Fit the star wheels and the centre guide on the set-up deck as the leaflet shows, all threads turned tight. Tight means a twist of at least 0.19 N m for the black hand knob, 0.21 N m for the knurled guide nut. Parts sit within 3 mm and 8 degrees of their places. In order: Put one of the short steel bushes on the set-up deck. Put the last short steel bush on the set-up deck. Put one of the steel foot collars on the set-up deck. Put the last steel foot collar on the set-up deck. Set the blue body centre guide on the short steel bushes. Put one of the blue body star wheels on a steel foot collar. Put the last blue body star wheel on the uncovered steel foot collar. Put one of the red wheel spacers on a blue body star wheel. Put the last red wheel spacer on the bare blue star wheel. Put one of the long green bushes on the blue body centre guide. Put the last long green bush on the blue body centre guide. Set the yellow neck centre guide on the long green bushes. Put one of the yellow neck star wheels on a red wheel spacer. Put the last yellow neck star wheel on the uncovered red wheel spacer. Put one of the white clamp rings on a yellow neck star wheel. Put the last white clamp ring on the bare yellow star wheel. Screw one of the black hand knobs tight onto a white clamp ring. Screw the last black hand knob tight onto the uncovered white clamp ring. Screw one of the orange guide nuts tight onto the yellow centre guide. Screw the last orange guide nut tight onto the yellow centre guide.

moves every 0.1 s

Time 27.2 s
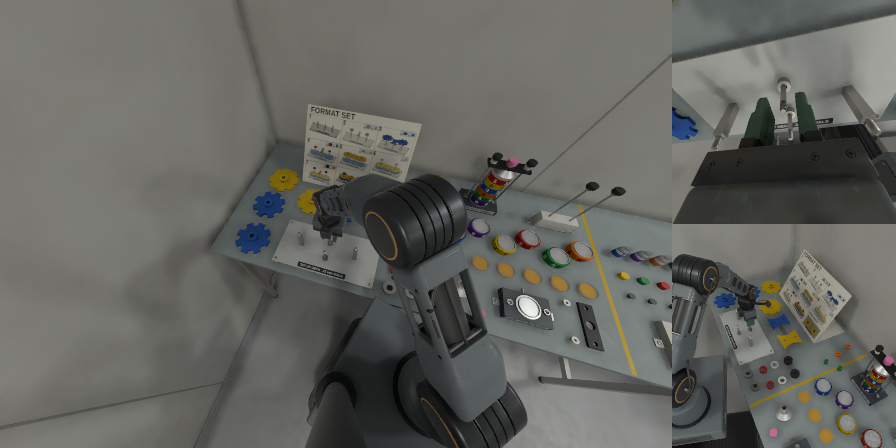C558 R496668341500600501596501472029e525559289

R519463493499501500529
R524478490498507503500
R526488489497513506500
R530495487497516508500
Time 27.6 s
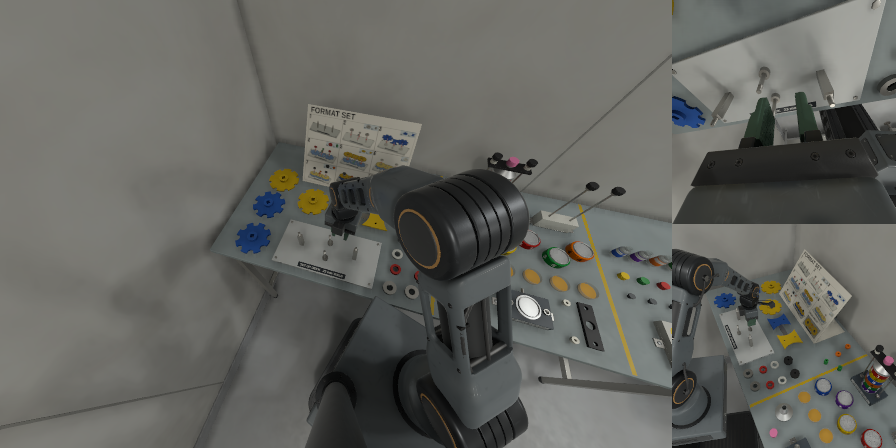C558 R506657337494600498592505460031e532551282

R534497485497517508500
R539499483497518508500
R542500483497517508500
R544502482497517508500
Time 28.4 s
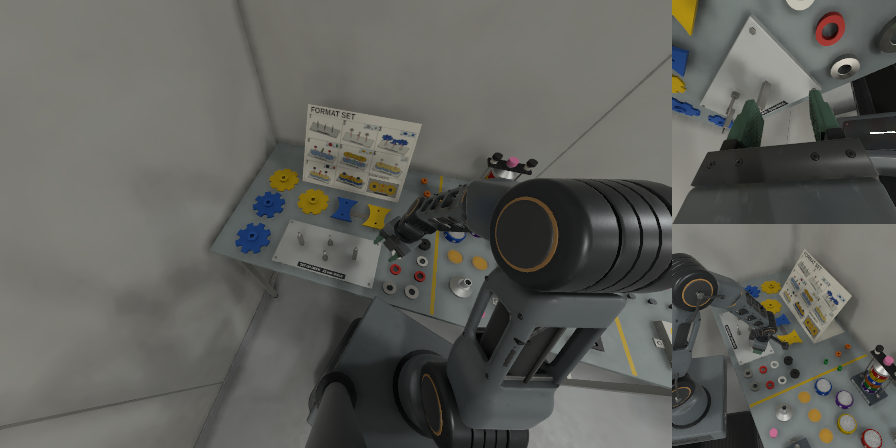C558 R541658323469595500558519420058e553542274

R545502482497517508500
R545501482497517508500
R545501482497518508500
R545502482497518508500
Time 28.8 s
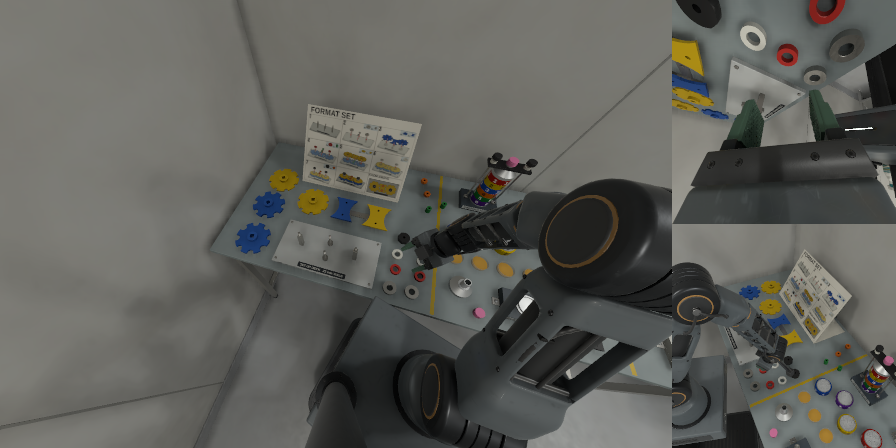C558 R557658316459591504537521409058e564542271

R545503482497517508500
R545502483497517508500
R545502483497517508500
R546502483497517508500
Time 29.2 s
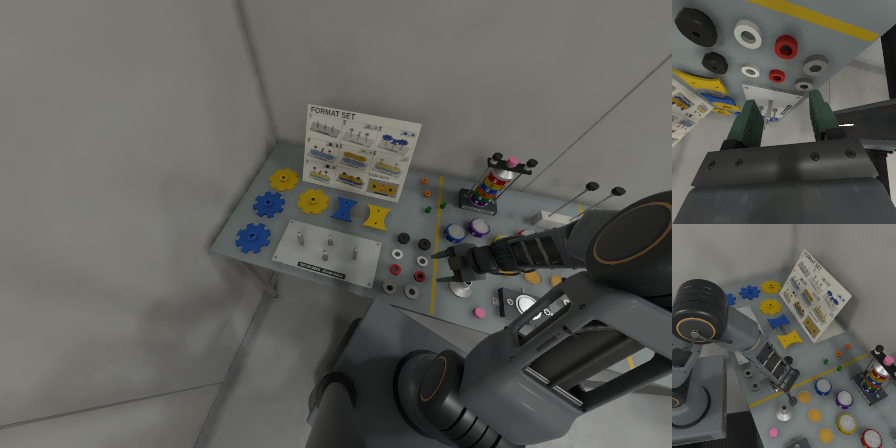C558 R576659309450586513510520403058e576544269

R546502483496517508500
R546502483496517508500
R546502482497517508500
R545503482497517508500
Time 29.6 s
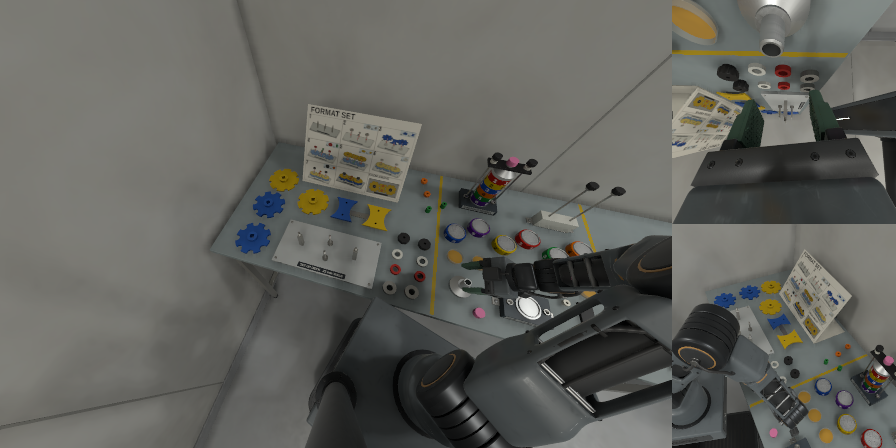C558 R595660302444580522483515403058e589548264

R546503483497518508500
R546502483496518508500
R546502483497517508500
R544502484497516508500
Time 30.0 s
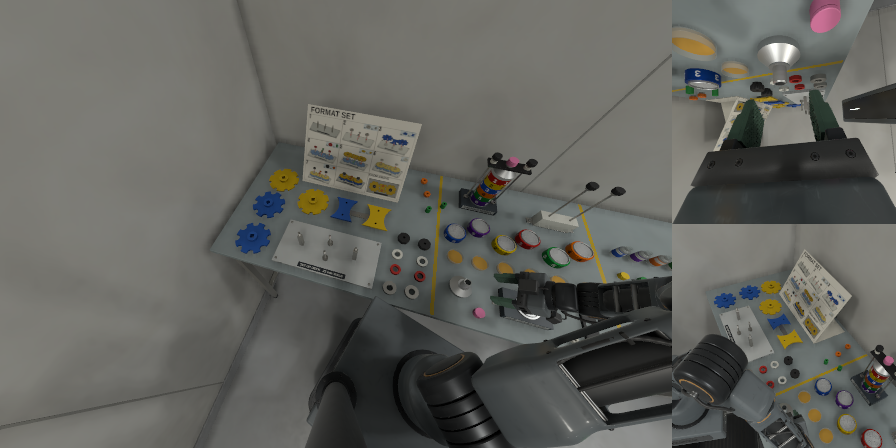C558 R617661294442574534455506411058e601554259

R540502485497515507500
R531501489498512505500
R520501493499508503500
R509501497
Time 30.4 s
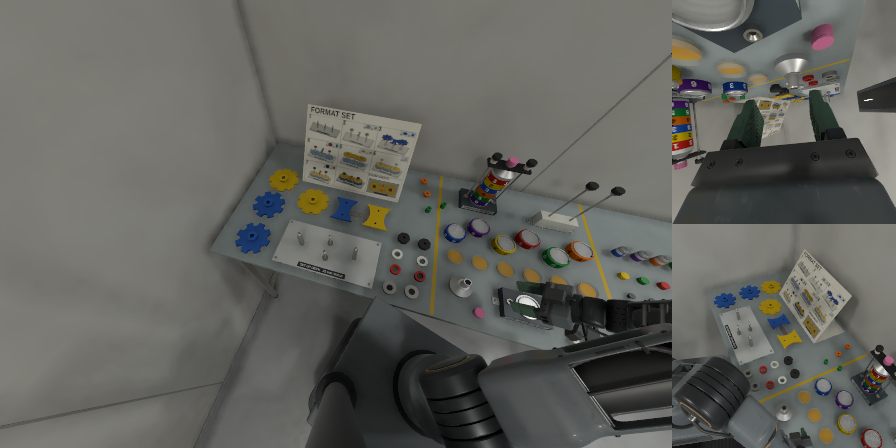C558 R628661290443571541442500419058e608559254

hold
R500500500500500500500
hold
B500500501
B500500511
B500500529
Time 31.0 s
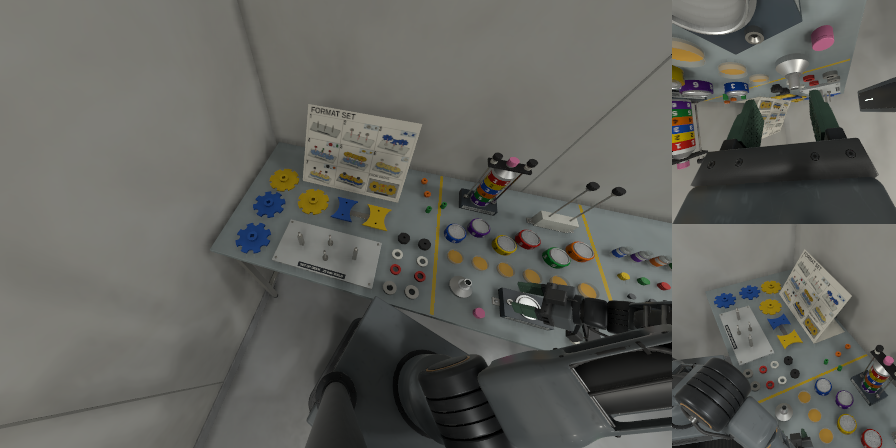C558 R628661290443571541442500419058e609559254

R499500501 B500500548
B500500556
B500500552
B500500537
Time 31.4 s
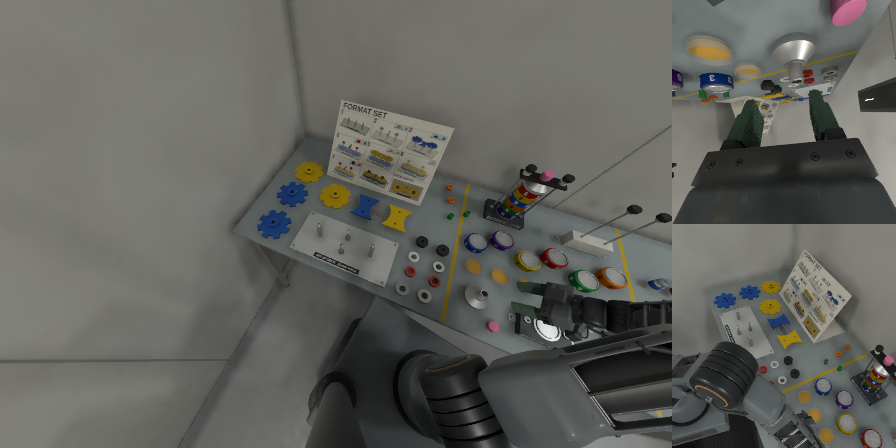C558 R628661290443571541442500419058e608559255

B500500518
B497500509
R501500499 B492500517
R500499499 B486500534
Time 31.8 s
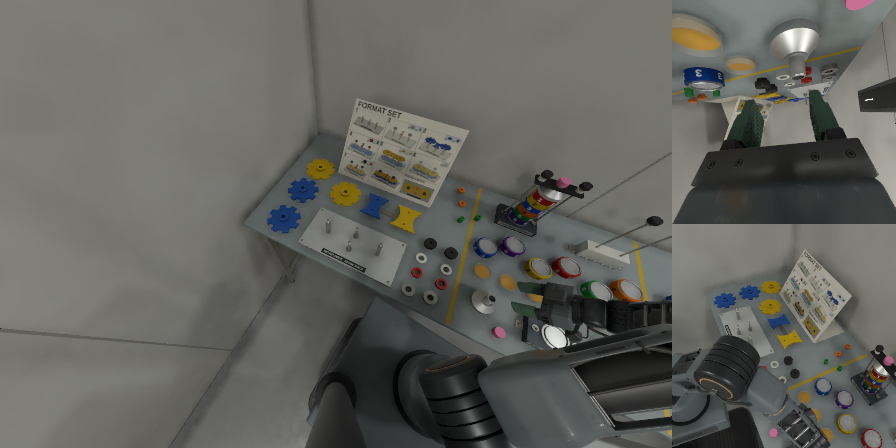C558 R628661290443571541442500419058e608559253

R499499500 B481499550
B476499562
B472498571
R499500500 B470498576
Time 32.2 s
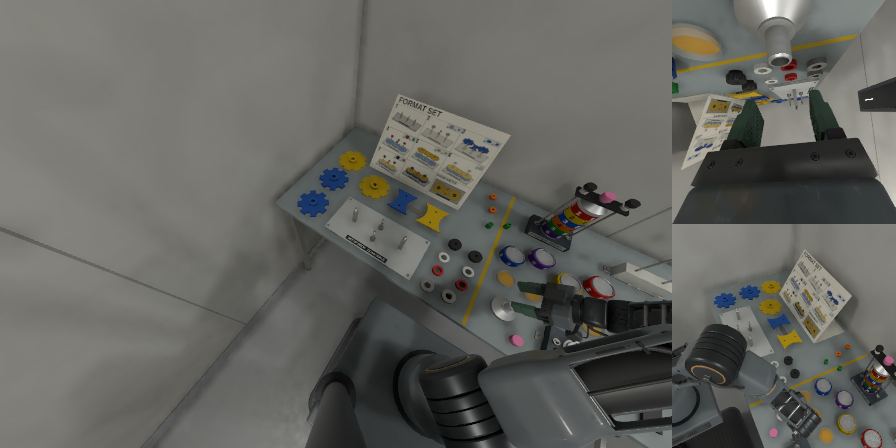C558 R628661290443571541442500419058e607559254

B469498577
B469498576
B471498573
B474498566
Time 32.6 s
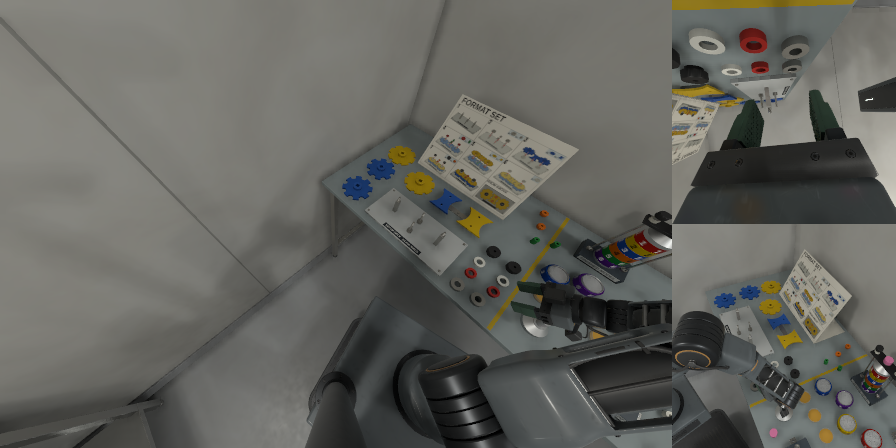C558 R628661290443571541442500419058e609559254

B478499556
B483499542
R501500500 B488499530
R501500500 B494499515
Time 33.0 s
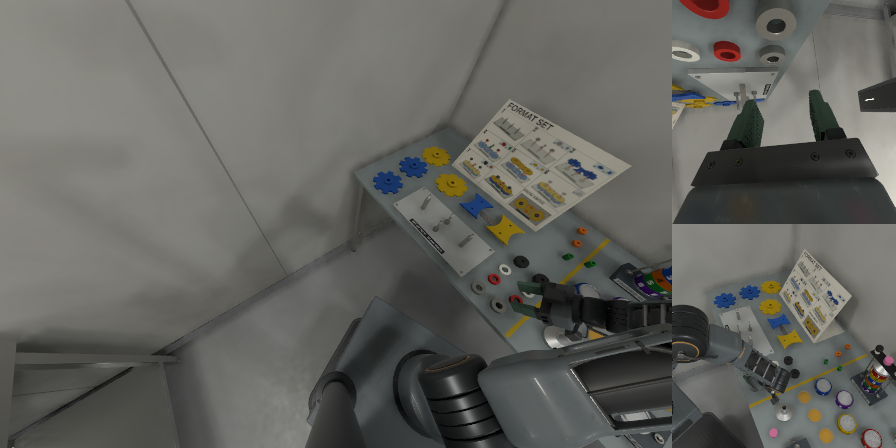C558 R628661290443571541442500419058e609559254

R502500499
hold
hold
R499500500
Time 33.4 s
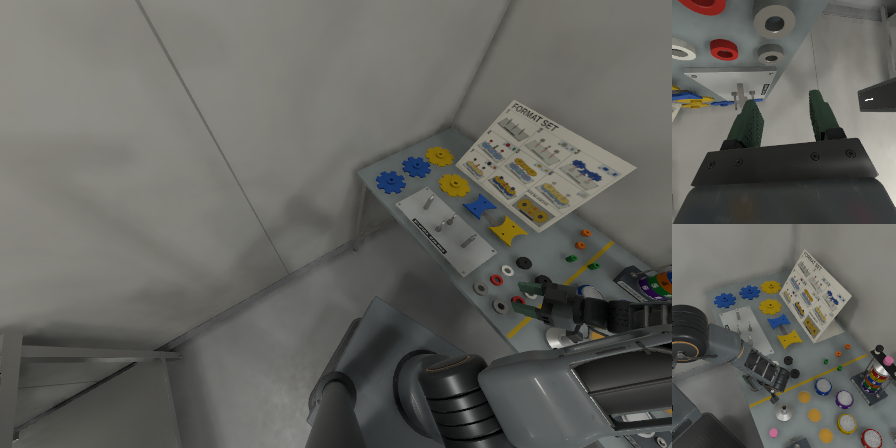C558 R628661290443571541442500419058e609559254

hold
hold
B500500500
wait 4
R500508499
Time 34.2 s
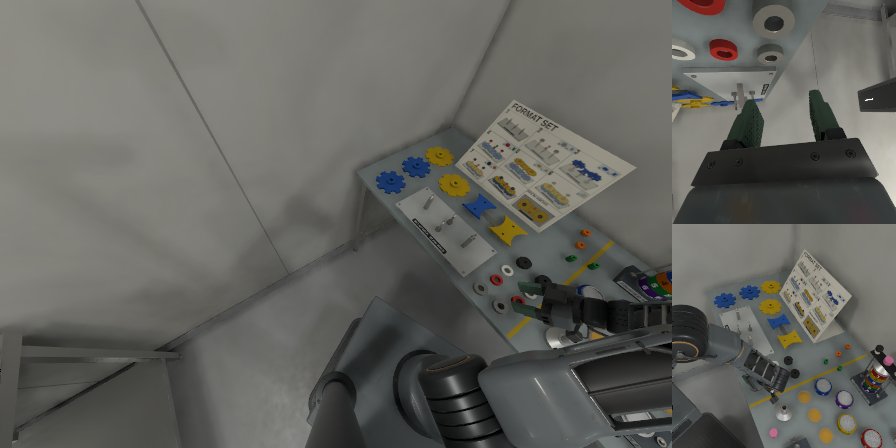C558 R628661290443571541442500419058e609559254

R500517499
R500529499
R499536498
R499536498
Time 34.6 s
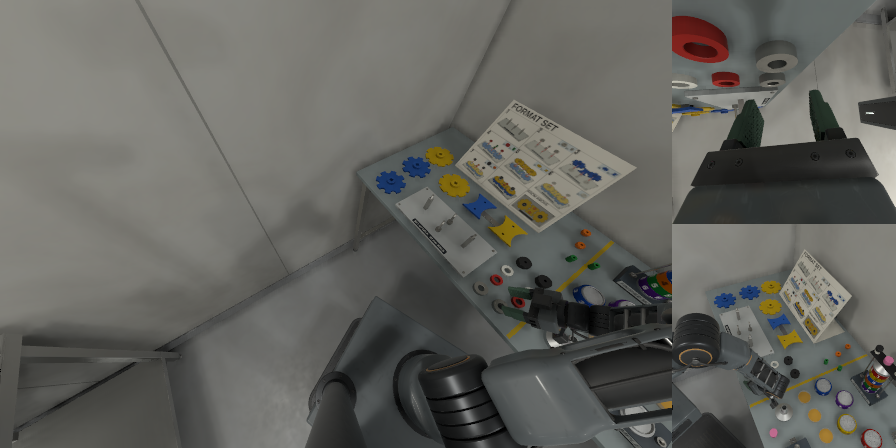C558 R628674289442570541442500419058e614566255

R500530499
R500521500
R500514500
R500508500
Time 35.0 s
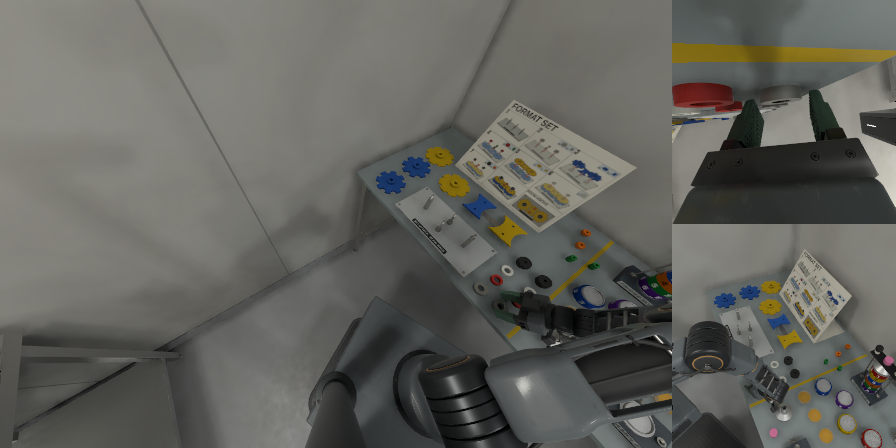C558 R628682289443571541442500419058e618573256

hold
hold
R500499500500500500472
hold
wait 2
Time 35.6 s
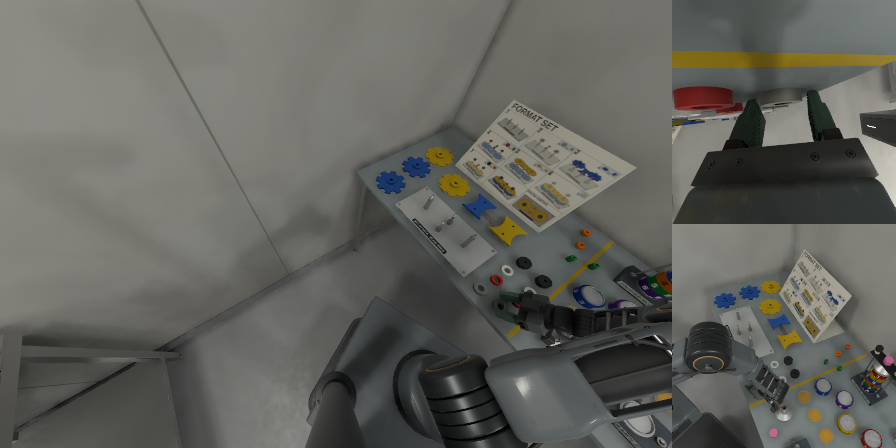C558 R628682289443571542442500419049e618573256

hold
hold
hold
hold
R500495500
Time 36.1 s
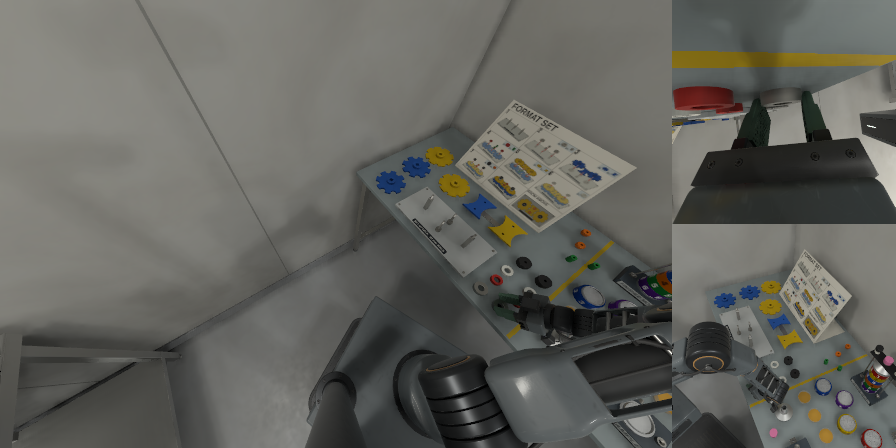C558 R628682289443571541442500419040e618573256

R500487500
R500474500
R500463497
R499460484500499500500
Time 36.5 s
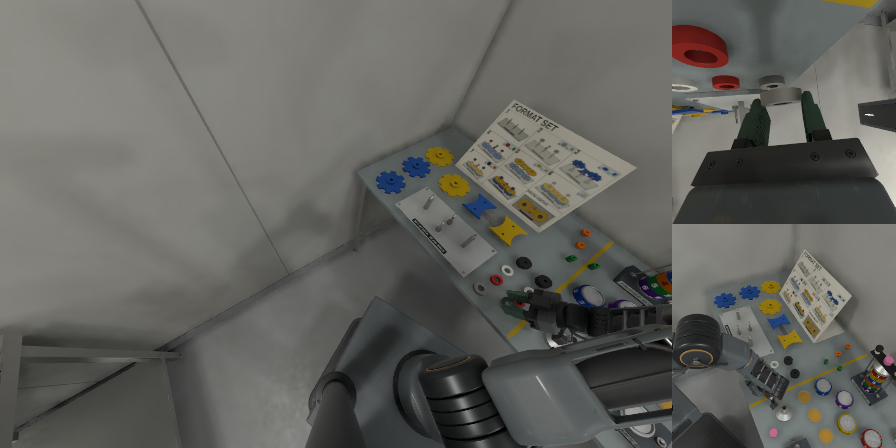C558 R628670288443571541442500419040e614566255

R497464468500498500500
R495474455500495501500
R494482450500492501500
R493488447500492500500
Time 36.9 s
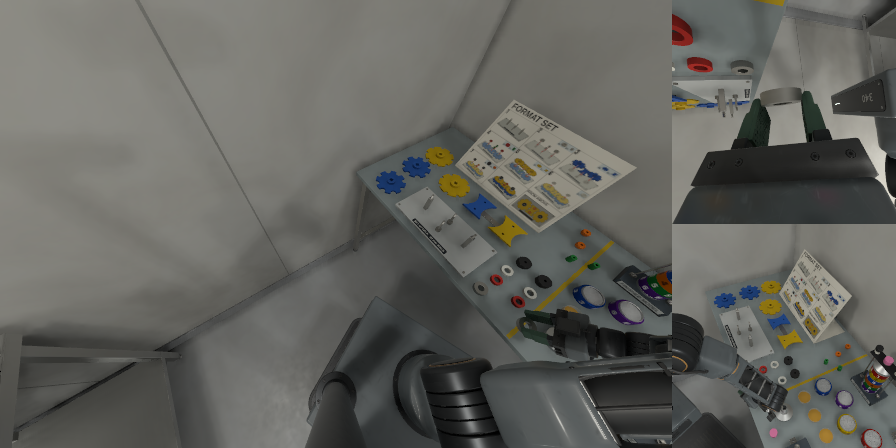C558 R626660270440571537448500415040e609557245

R493490446500492500500
R493491445500492500500
R494492445500493500500
R493492445499493500500
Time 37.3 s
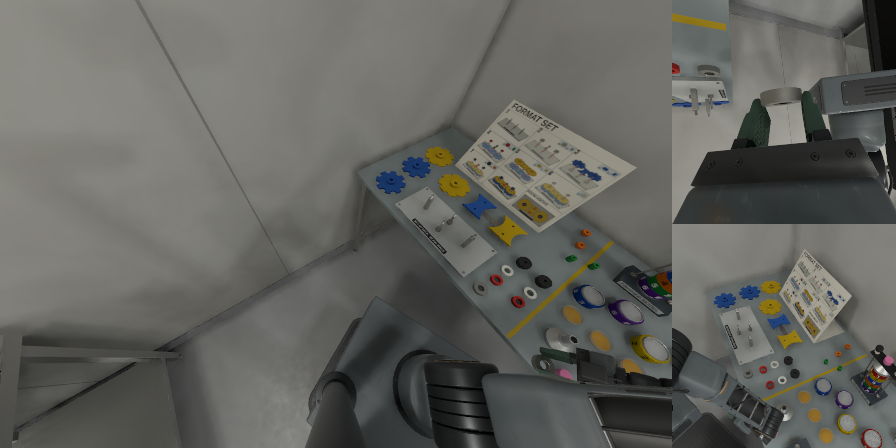C558 R623657247437571531456501410040e606554235

R493492445499493501500
R494492446500492501500
R494492446500492500500
R494492449500493500500
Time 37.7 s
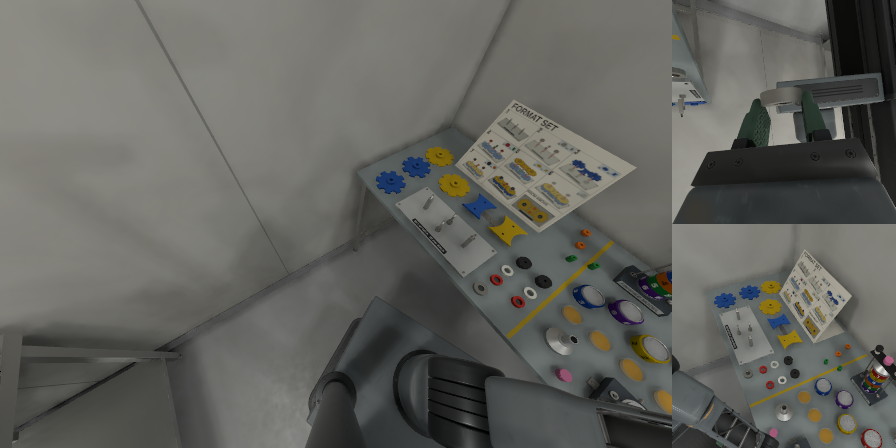C558 R621653225434571524466500406040e603552225

R495493455500494500500
R497496467
R498498478499497500500
R499499490
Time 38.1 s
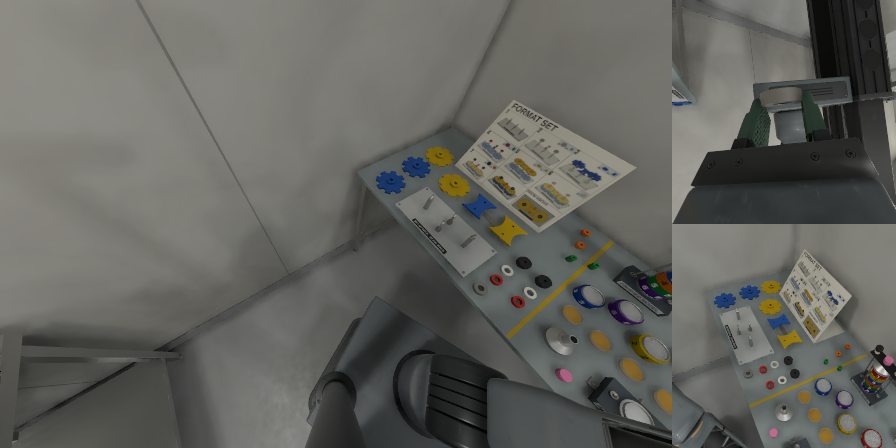C558 R619651213432571521471500404040e602552220

R500499497500499500500
hold
R500500500
hold
B503500505
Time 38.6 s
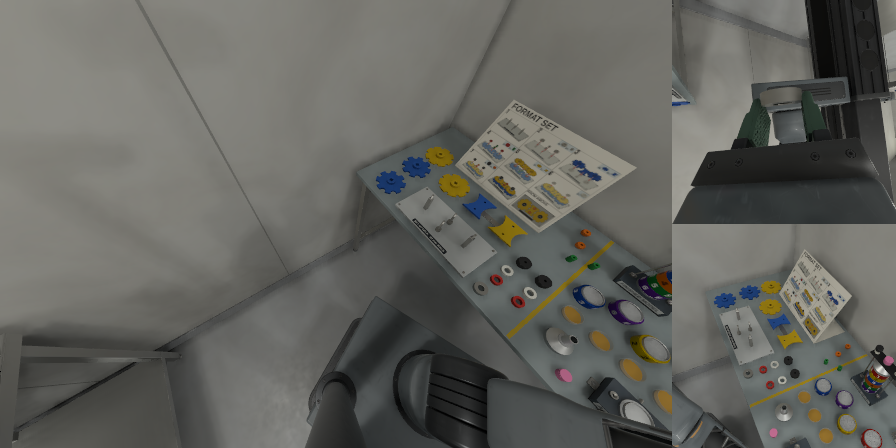C558 R619651212432571521471500404040e601552219

B508500515
B515500528
B521501540
B527501550
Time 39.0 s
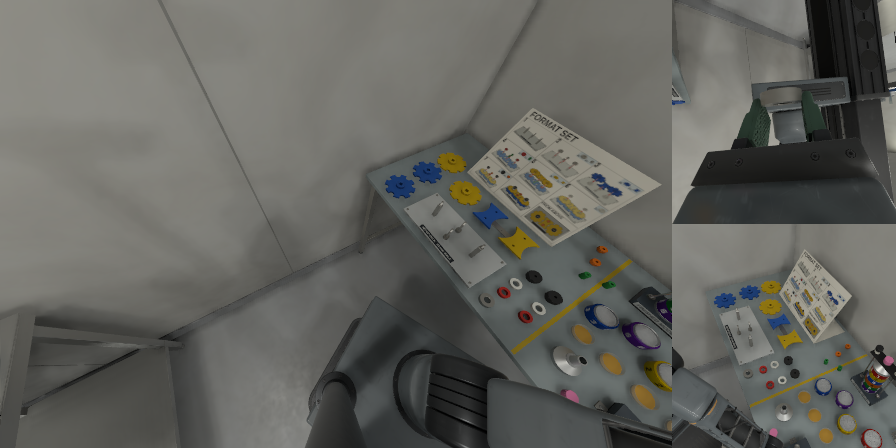C558 R619651212432571521471500404040e602552220

B532502559
B537502566
B540503573
R500500501500499500500 B543503578
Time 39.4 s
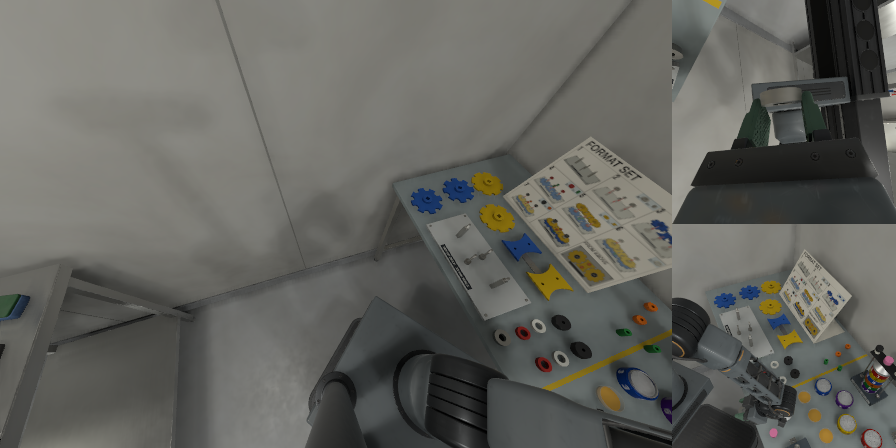C558 R619651212432571521471500404040e600552216

B544504581
B546504582
B547504583
B545504580
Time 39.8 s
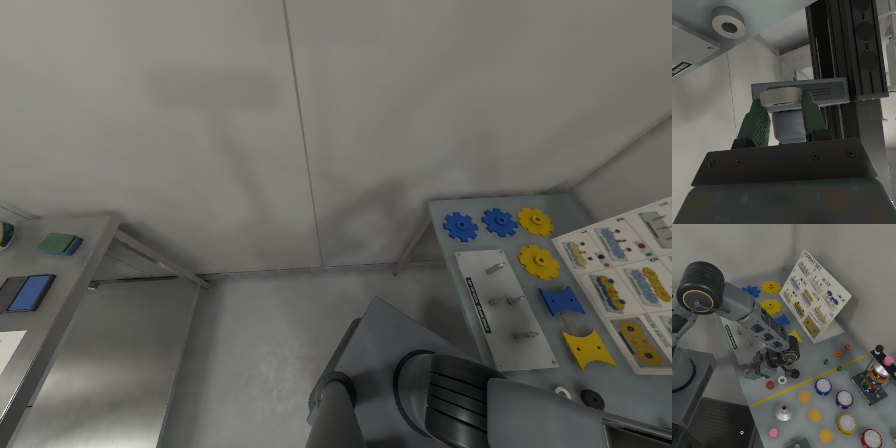C558 R619651212432571520472500404040e600552216

B544504578
B541503573
B539503566
B534503560
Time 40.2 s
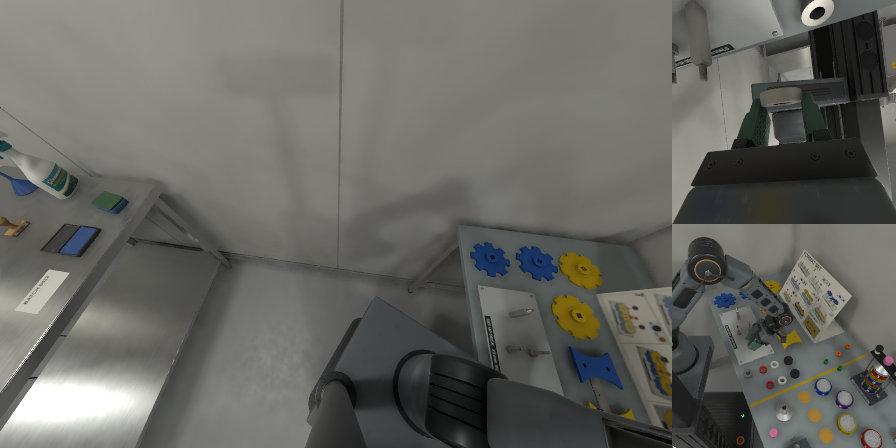C558 R619651212432571520472500404040e600552217

B529502552
R499499499 B524502540
R499499499500501500500 B518501530
R500500499 B512501521
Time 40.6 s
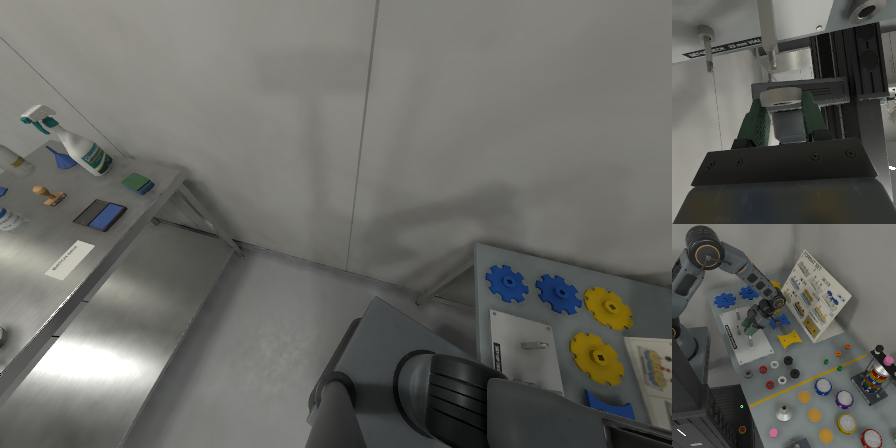C558 R619651212432571520472500404040e601552219

B505501510
hold
hold
hold
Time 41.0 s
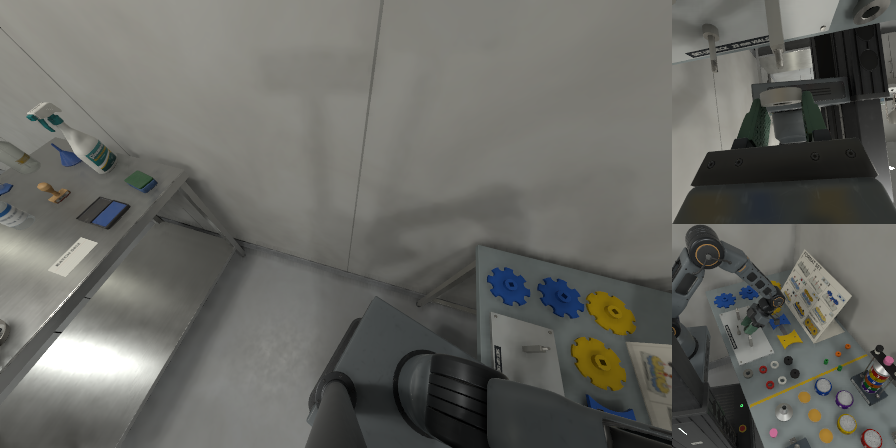C558 R619651212432571521471500404040e602552220

hold
B500500500
hold
hold
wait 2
